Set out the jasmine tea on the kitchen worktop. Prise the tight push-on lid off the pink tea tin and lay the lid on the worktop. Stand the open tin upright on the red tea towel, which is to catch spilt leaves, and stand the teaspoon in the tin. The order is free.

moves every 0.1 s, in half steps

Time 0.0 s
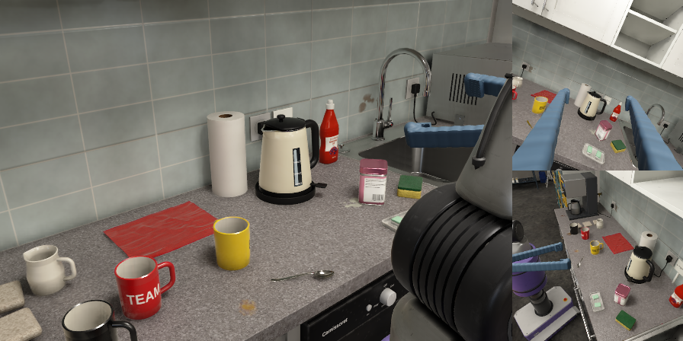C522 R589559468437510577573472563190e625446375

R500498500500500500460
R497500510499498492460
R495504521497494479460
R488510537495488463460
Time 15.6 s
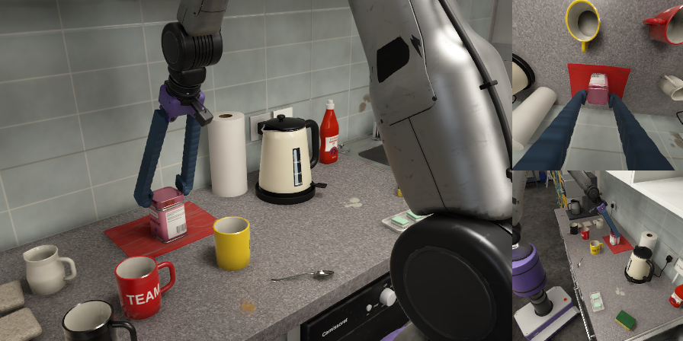C522 R442617502471587539420500439078e517445403

R500466500
R500464500
R500472500
hold
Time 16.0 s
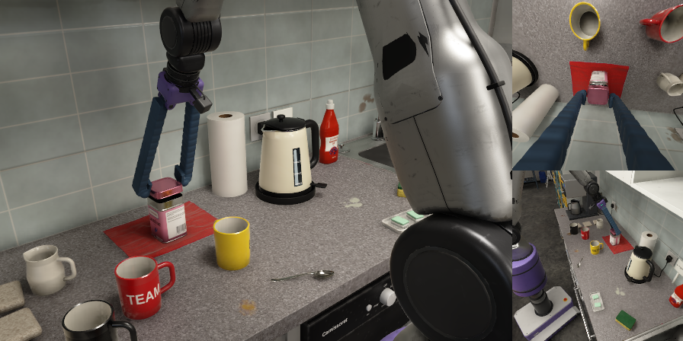C522 R442610502471587539420500439078e520442400

hold
hold
hold
R520498501500502500500
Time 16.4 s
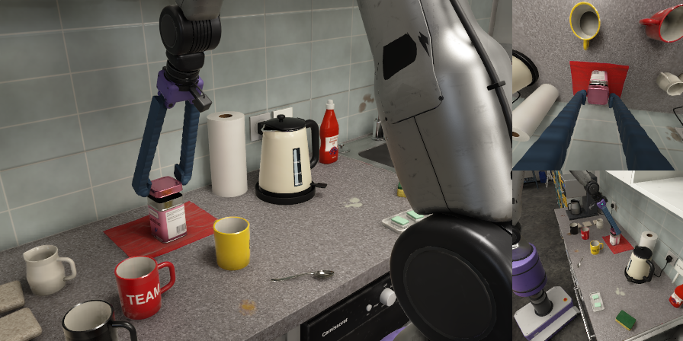C522 R442610502471587539420500439078e520442400

R540498502500506500500
R566498506500510502500
R586498509500512502500
R596500510500514500500
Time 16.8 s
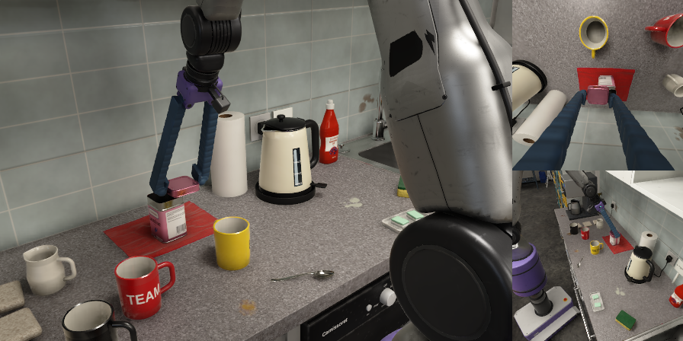C522 R455611503472587540417499445078e526440398

R598506511500514498500
R598518511498514498500
R599528513498514498500
R593540512500514498500
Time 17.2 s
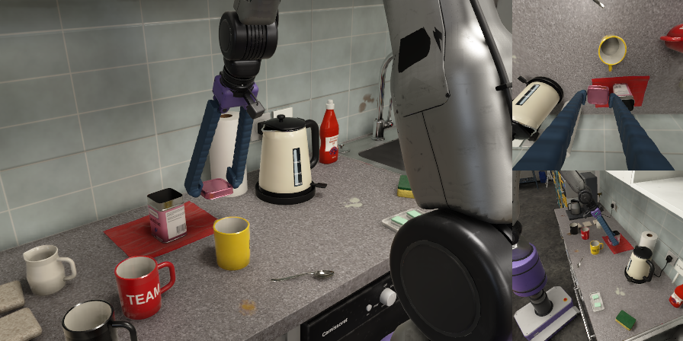C522 R475615505477587543411499454078e532439399

R589550511502514498500
R589558513500512498500
R591560514498512498500
R581562512498512498500
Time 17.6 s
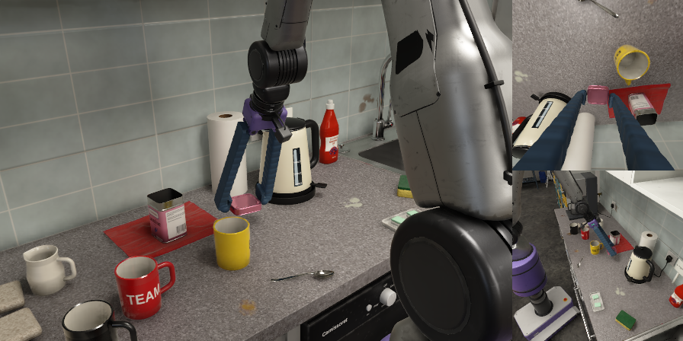C522 R493627506481587545408499462078e534442408

R567564510500510498500
R544556507
R520542503
R504528499
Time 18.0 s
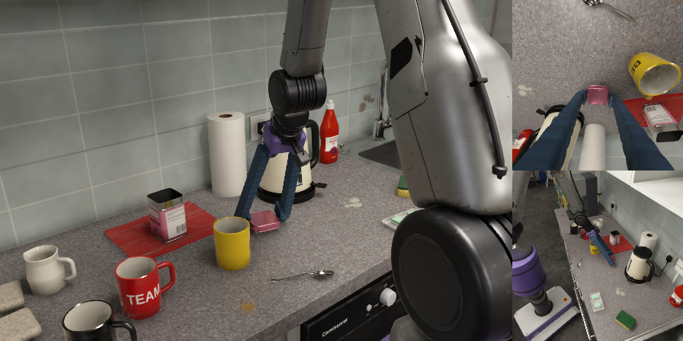C522 R502640507483587545406499466078e534449420

R500518500
R500510498
hold
hold
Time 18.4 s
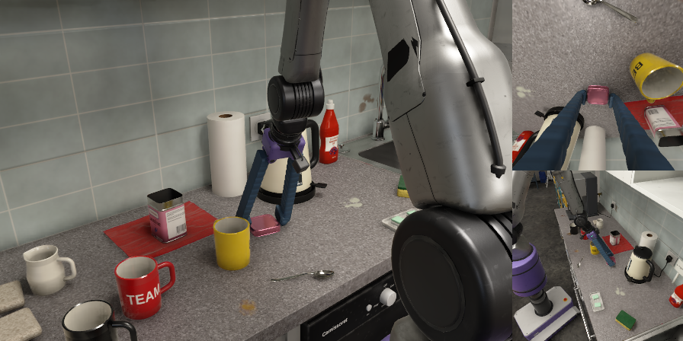C522 R502642508483587546406500466078e533450421

R500506498500500500516
hold
hold
R504504503
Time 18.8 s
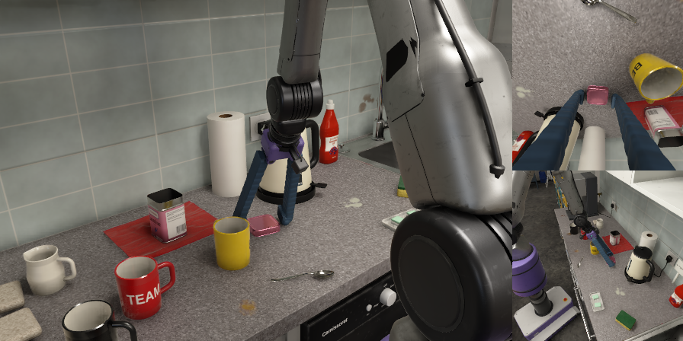C522 R501642507484587546406500466094e532450421

hold
hold
R502492502
R502472502500500500500
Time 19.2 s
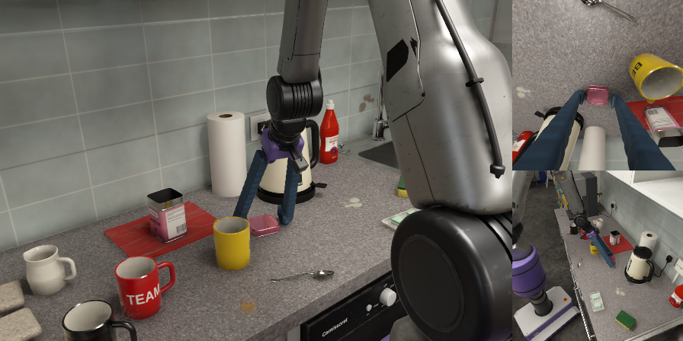C522 R502642508484587546406500466095e533450421

R506456489497510506460
R513450466496526514460
R524462447487542520460
R528480435477556521475
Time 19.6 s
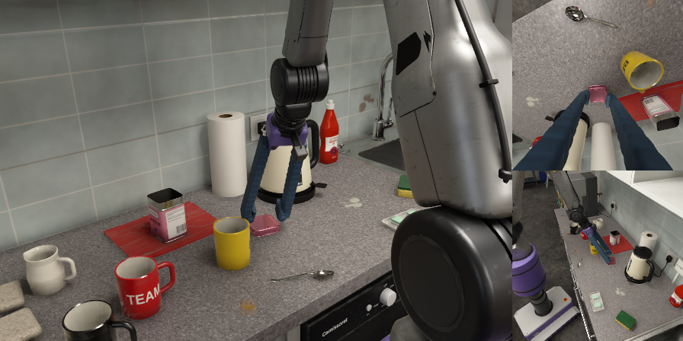C522 R504633501484588545402490484053e537443410

R531494430467562519500
R527498427459562518500
R530498434459558516500
R527496443467552517500
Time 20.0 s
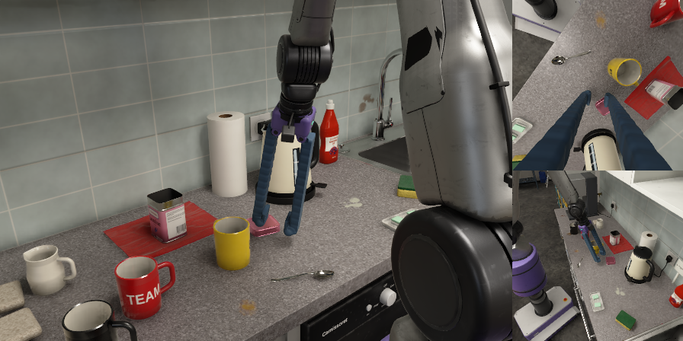C522 R511633486488596527408479534046e541440404

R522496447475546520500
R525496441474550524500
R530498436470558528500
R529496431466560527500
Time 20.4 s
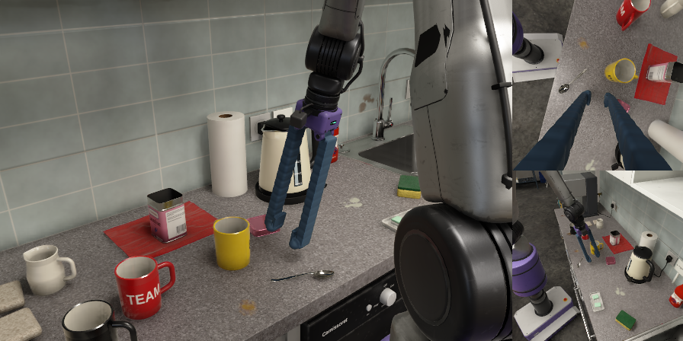C522 R516632473478597514434475571046e549438403

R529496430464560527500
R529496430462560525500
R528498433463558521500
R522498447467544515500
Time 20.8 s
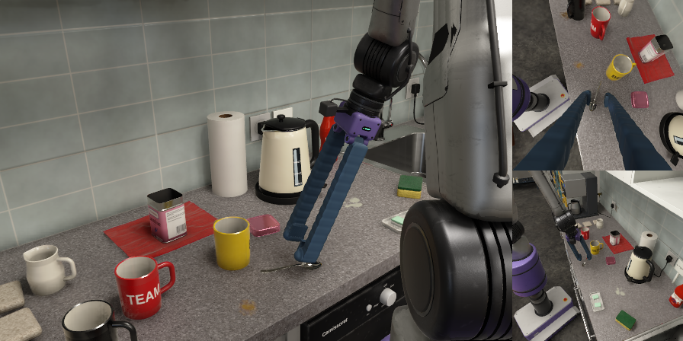C522 R522631458462593502478489597046e560438404

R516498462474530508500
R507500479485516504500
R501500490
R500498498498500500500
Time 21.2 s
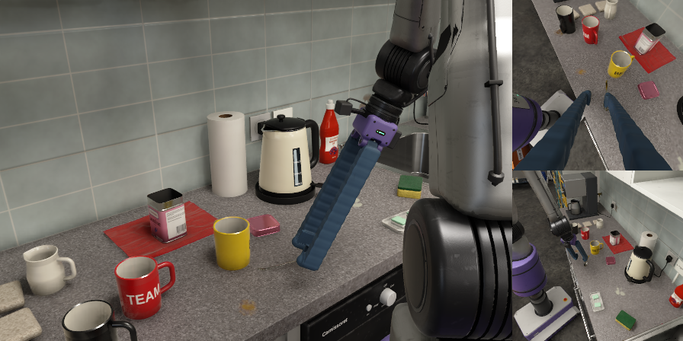C522 R524631452457590498493499600046e564439407

hold
R500498500500500498474
R495504507500498498500
R485510518500496500500
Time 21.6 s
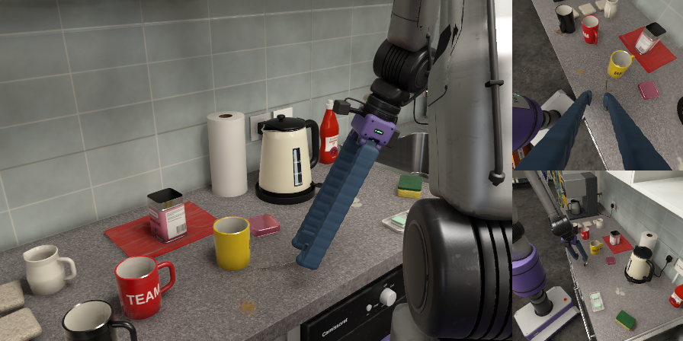C522 R523631453458591497492500600030e564440407

R473520532500494500500
R463526541500492500500
R468528536500494500500
R483530522
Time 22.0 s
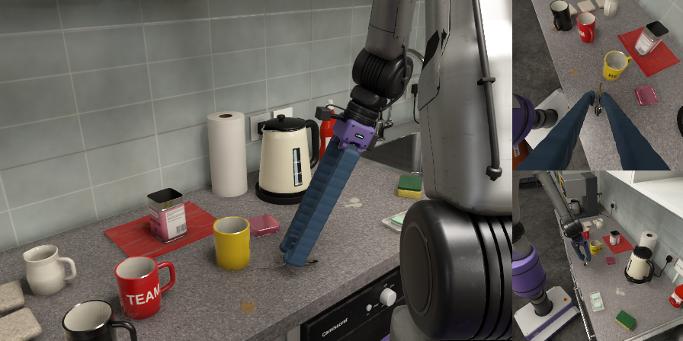C522 R517637461459591494487501599020e560445418

R495526507502500502500
R500520500
R502514500
R502506500502500500480
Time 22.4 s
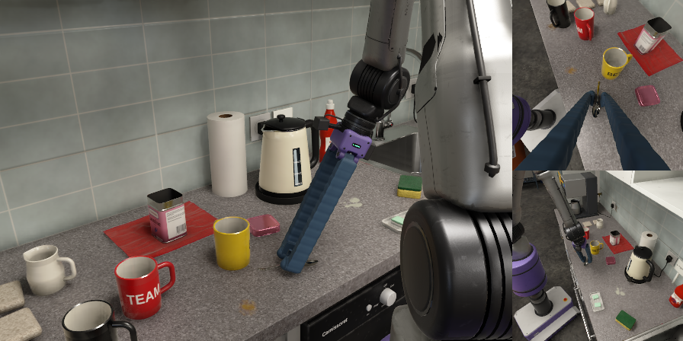C522 R516642462458591494487500599020e560448423

hold
hold
hold
hold
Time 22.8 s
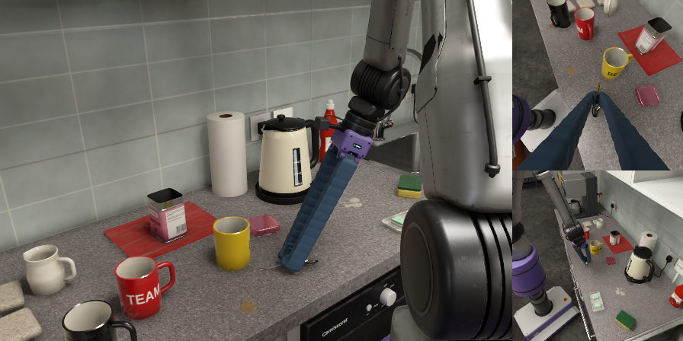C522 R516642461458591494487500599003e560448423

hold
R498488502
R502468502502498498500
R514458502507482493500
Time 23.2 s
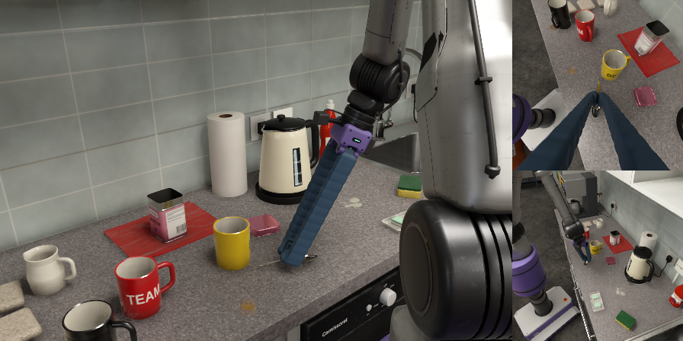C522 R517638462459591495484499599002e560446420

R529460506514466490500
R543478511517450484500
R551492512519438481500
R554498514517434478500
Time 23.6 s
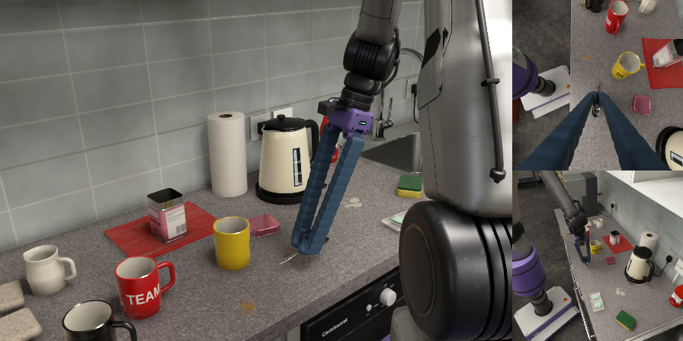C522 R526634464472596493446490584002e558442413

R555498512513434480500
R555498512509432479500
R555500512505432481500
R553500512499432482500
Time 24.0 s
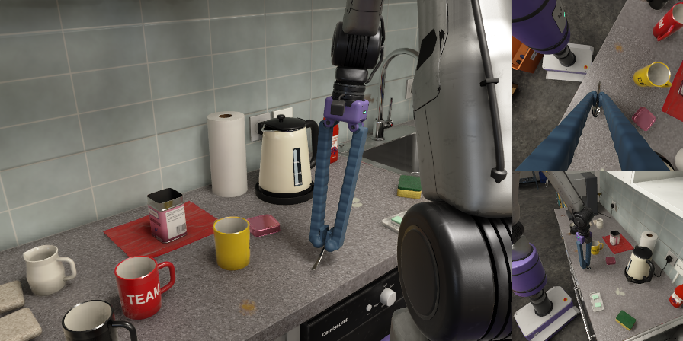C522 R539634467490599489411496545002e554443414

R555500512496430483500
R555498512492430487500
R555498510488432488500
R555500512483432489500
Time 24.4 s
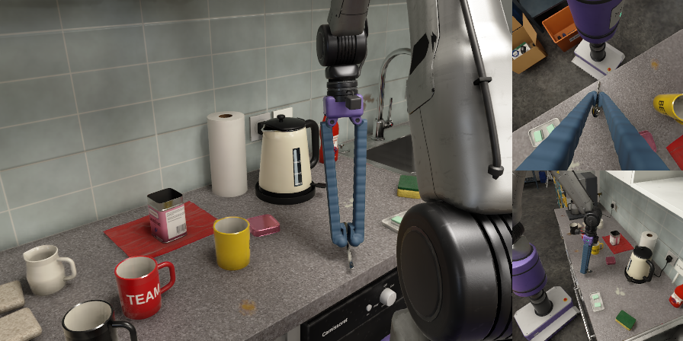C522 R551634470507598481400505493002e551447421

R555500512481432491500
R555498512479434493500
R551502510477436494500
R540516506480450497500
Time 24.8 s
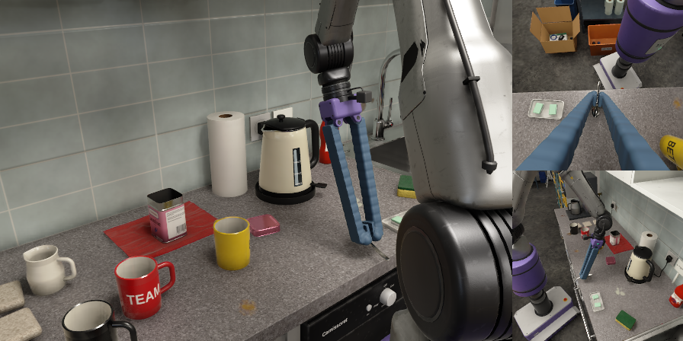C522 R562635472521593471416503447002e549454432

R526530504486468500500
R514532502494484499500
R506526499500496500512
R500514498502500500500
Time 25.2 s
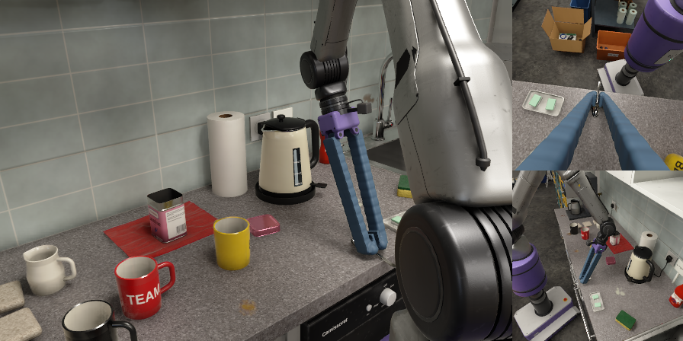C522 R565641473525592468421500438015e547460439

hold
hold
hold
hold
R502496500500500500510
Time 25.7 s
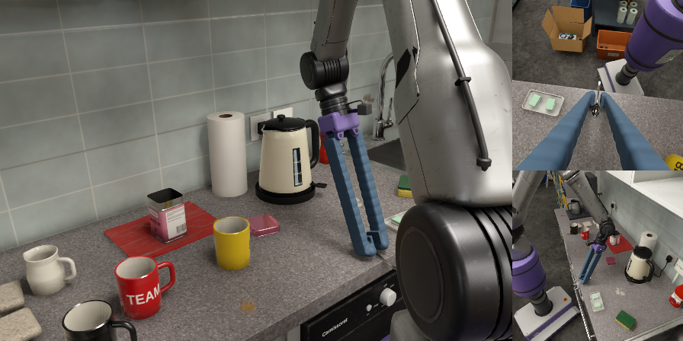C522 R565641473525592469422500438018e547460439

R502484500
R503474496502500502500
R513478484513502510500
R522488473521502519500
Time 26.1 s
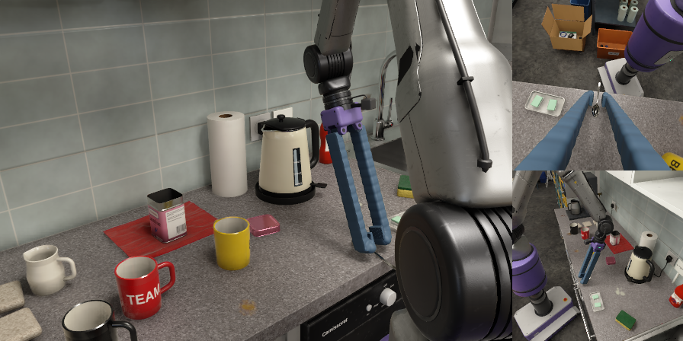C522 R566638472522593472422500438028e550455433

R529492466527500524500
R529498468529500525500
R527500468527500522500
R527500468527500520500
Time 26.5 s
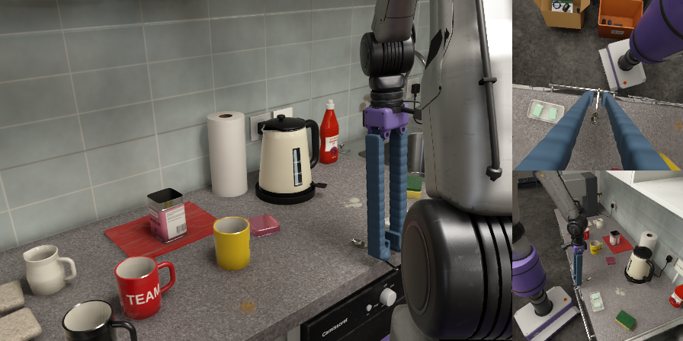C522 R572638464504600493422498438028e563443413

R525500471524500516500
R521498479519500511500
R511498492
R503498496500500500500
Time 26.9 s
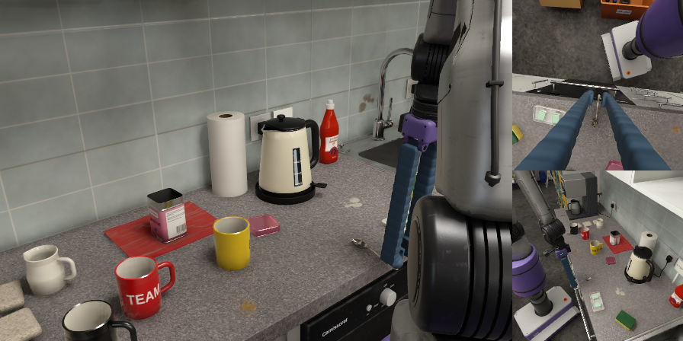C522 R576639459494600508422500438028e571438403

hold
hold
hold
hold
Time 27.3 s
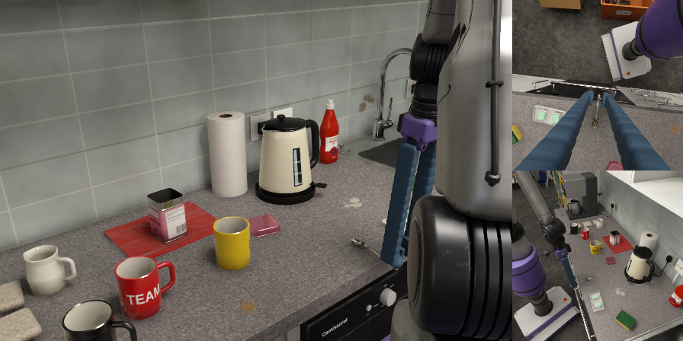C522 R576639459495600507422500438028e571438403

R500500500
R500502500
hold
hold
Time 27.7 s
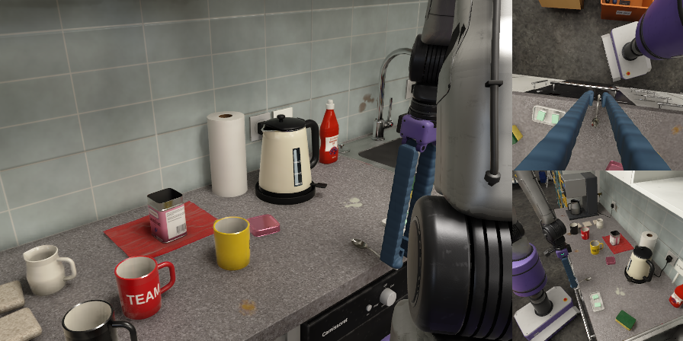C522 R575639459495600507422500438028e571438403

hold
R496506497500502500500
R491516495500504500500
R490526497
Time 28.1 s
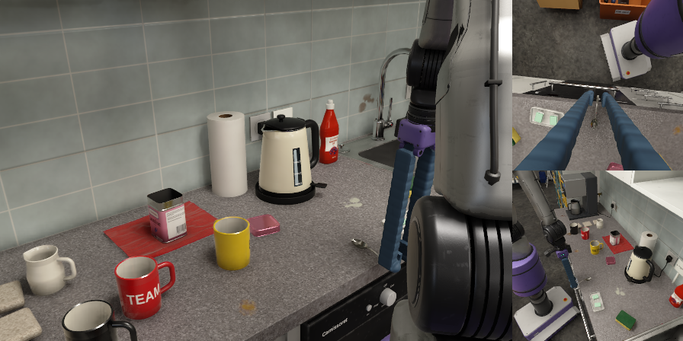C522 R574642459495600507421500439028e570439405

R494530497500502500500
R498526498
R500520498
R500510500
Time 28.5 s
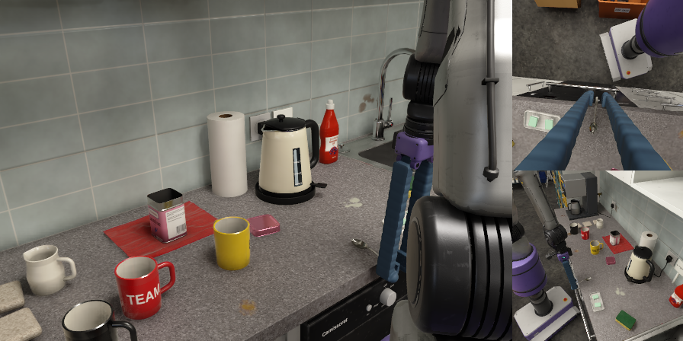C522 R574648459495600507420500440028e571442411

hold
hold
R500496500500500500472
hold
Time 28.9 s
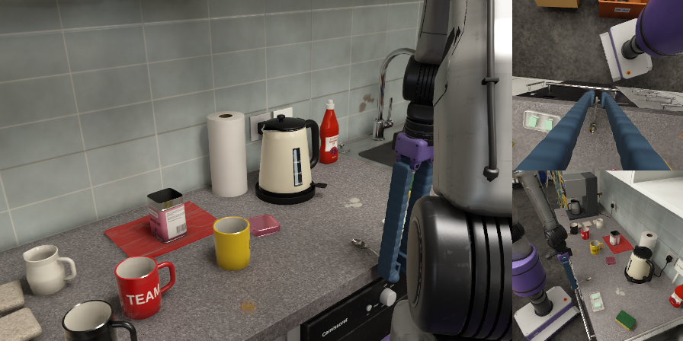C522 R574648459495600507420500440010e571442412

hold
hold
hold
hold
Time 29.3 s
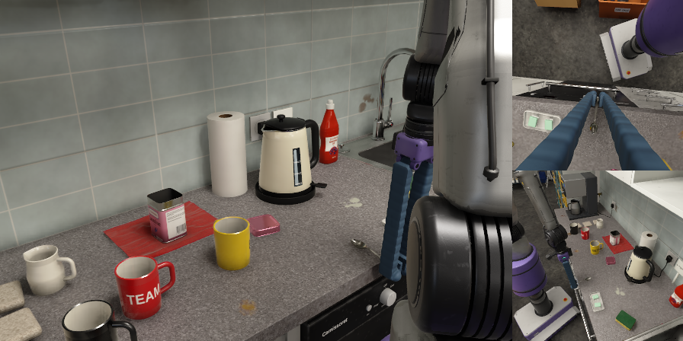C522 R574648459495600507420500440007e571442412

R500478500
R498456500502502500500
R494436499502504500500
R483428506504508503500
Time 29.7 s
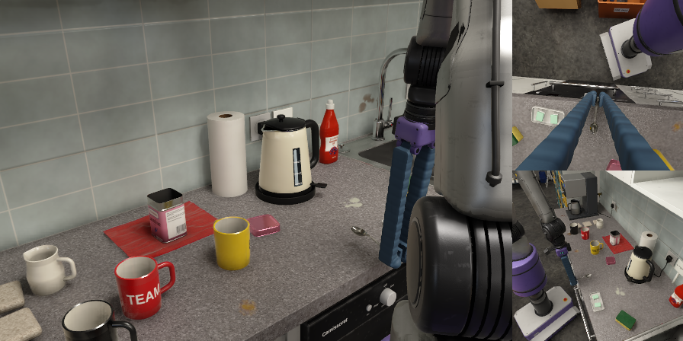C522 R573637459495600509419501442007e569438403

R455432515507524509500
R426442523510540514500
R411450529513548520500
R406454530512548526500
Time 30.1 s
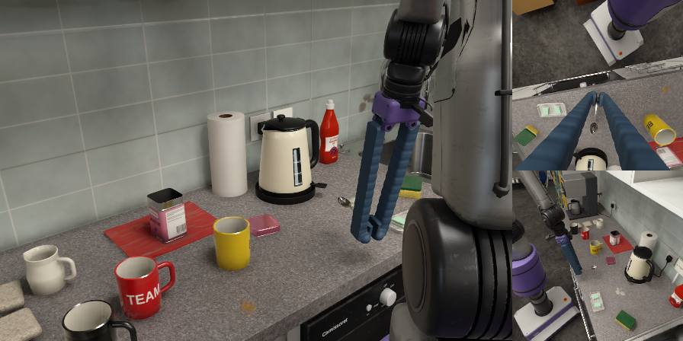C522 R556626464491598519405497469007e563432388

R408456533512548530500
R406456532509548534500
R408456531505546535500
R410454531503544537500
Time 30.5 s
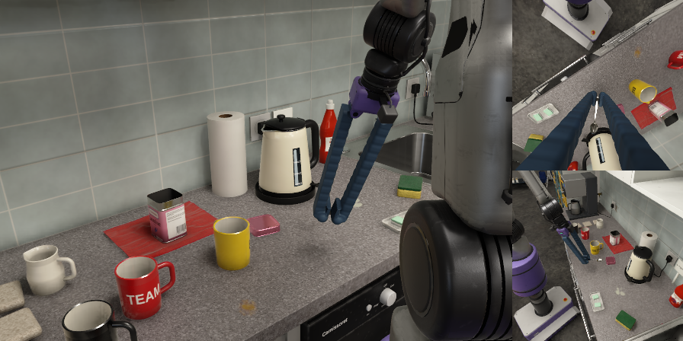C522 R536617471478593530403476503007e559430379

R410454533502544539500
R408454533500544540500
R406454532497544544500
R408456533495542546500
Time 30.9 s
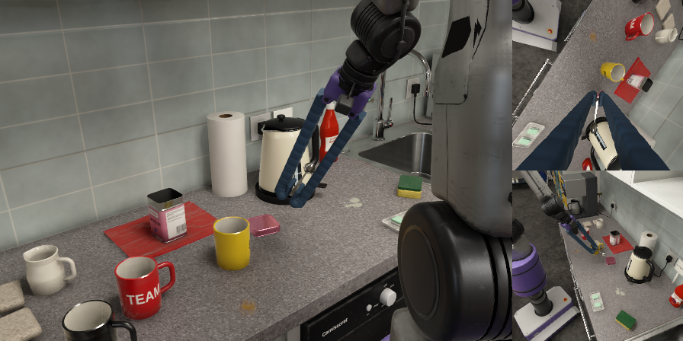C522 R515608478465585538420451535007e557430376

R408456533491540545500
R406458534489538547500
R404462534487538549500
R406464534484536550500
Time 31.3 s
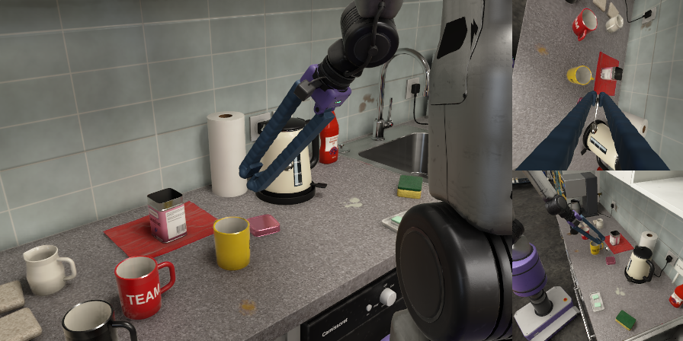C522 R494600485450575543454435560007e555430380

R406466534482534552500
R406466536480534552500
R404468536476532551500
R404468534474530551500
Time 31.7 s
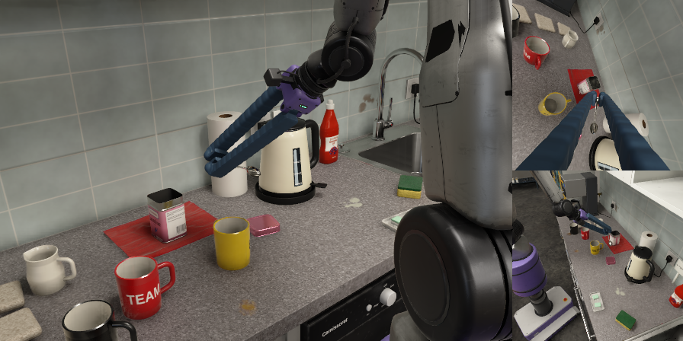C522 R472593492436562545495438578007e551433390

R406470534472526552500
R406470534472524552500
R406470536470524552500
R406470534466522552500
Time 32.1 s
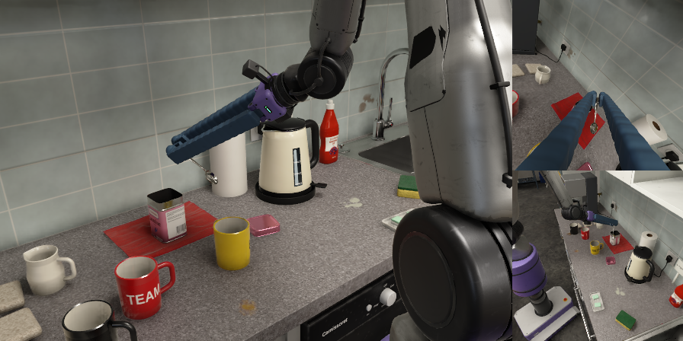C522 R451587499424547545530464588007e544439404

R408470533466518552500
R414472532467516548500
R433478526474512539500
R455486517482508526500
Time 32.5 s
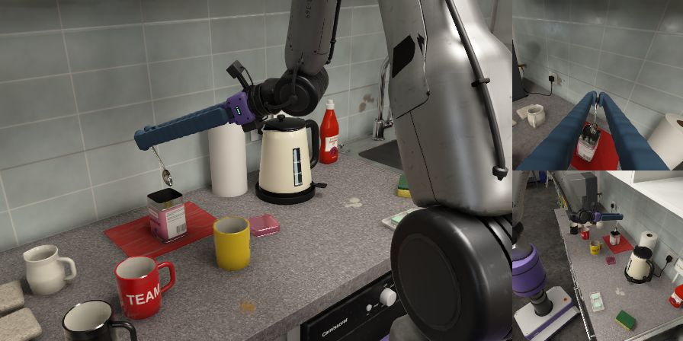C522 R434582505417533544545496589007e536447417

R480492511492504515500
R495496503
hold
hold
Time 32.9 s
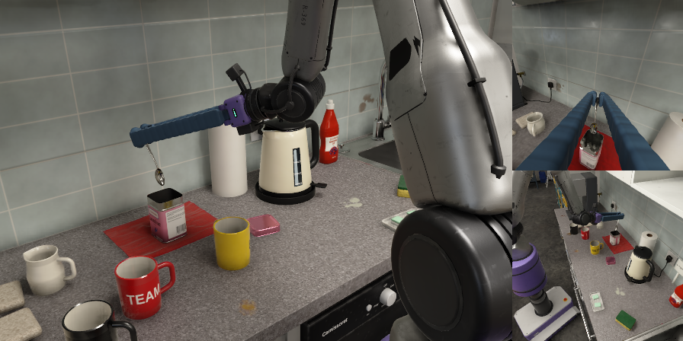C522 R432581506416531544546500589007e534449420

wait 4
R502498500
hold
hold
hold
R507516497500500502500
R513536494
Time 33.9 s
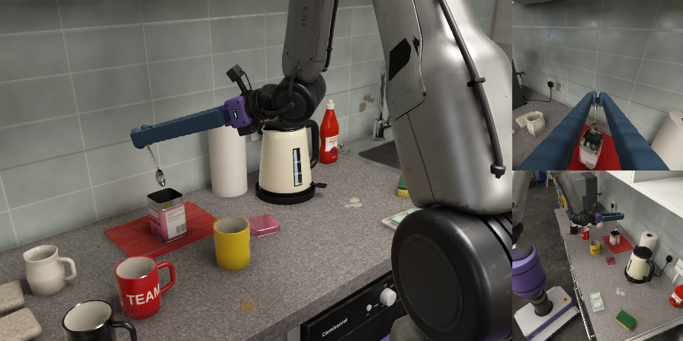C522 R433583506416531544546500589007e534450422

R517558492503500505500
R520572487503500507500
R522580487503500509500
R522578489503498507500
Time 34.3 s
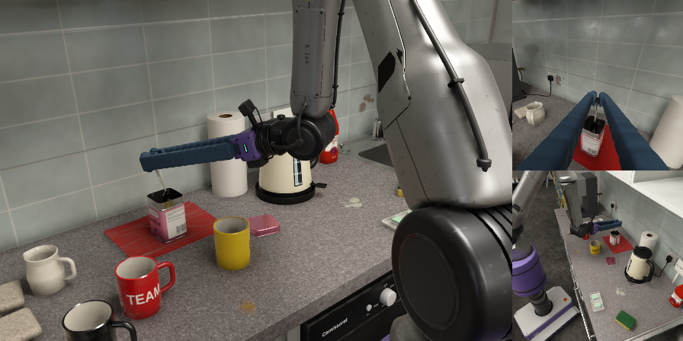C522 R437598504415526545547500588007e531464440

R518566491
R511552492502498502500
R507538495
R504528501
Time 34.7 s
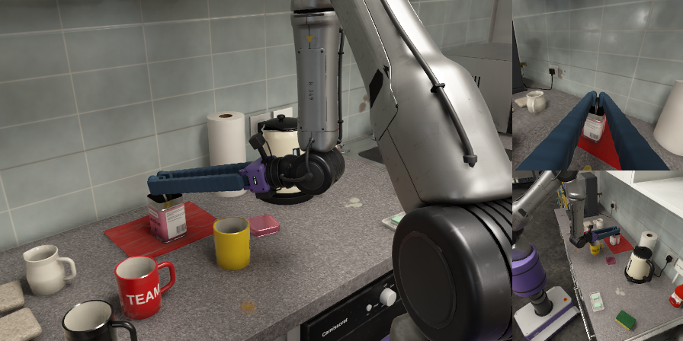C522 R439611502414523545546500589007e530478454

R500512500
R500502498
hold
hold
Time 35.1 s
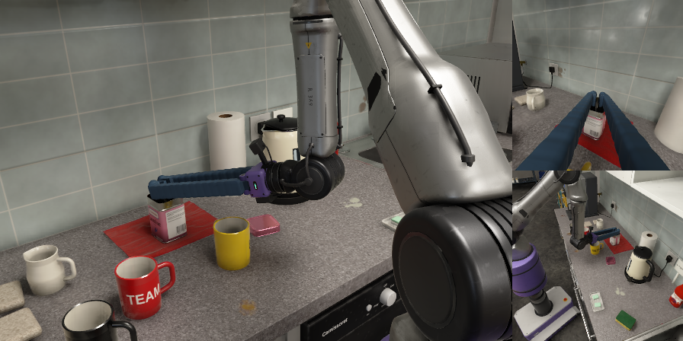C522 R439613502414524545546500589007e530480455

hold
R502496500500500500510
R502496500500502500509
hold
